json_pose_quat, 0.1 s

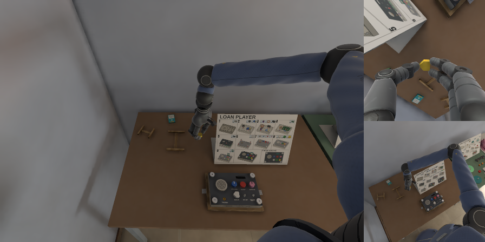R 702 -259 160, 1 0 -100, -44 90 -1, 22, tips 0 -23 176, 15 22 177, -15 21 177. Base. Camera 135 -25 923, 66 -15 -74, -23 -97 0
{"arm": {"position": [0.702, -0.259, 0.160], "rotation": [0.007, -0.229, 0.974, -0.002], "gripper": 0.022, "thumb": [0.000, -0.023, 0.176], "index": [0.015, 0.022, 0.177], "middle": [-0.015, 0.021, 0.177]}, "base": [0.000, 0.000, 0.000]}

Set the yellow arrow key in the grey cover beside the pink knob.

{"arm": {"position": [0.633, -0.265, 0.167], "rotation": [-0.002, -0.173, 0.985, 0.003], "gripper": 0.007, "thumb": [0.000, -0.010, 0.171], "index": [0.015, 0.011, 0.174], "middle": [-0.015, 0.011, 0.174]}}
